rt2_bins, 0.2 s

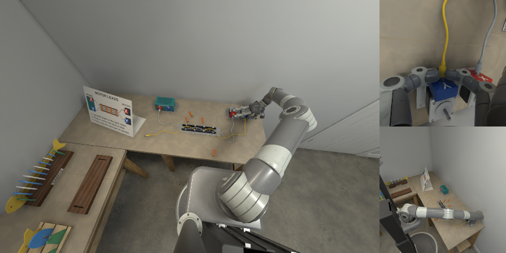R 679 -198 831, -13 40 -91, -7 91 41, 6, tips 0 -17 156, 30 124 158, 0 13 161, -30 126 155. Base. Camera 8 167 1692, 52 8 -85, 15 -99 0

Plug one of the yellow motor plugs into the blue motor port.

0 128 128 128 128 128 128 238 128 125 129 128 128 129 128 132 129 128 127 128 128 128 128
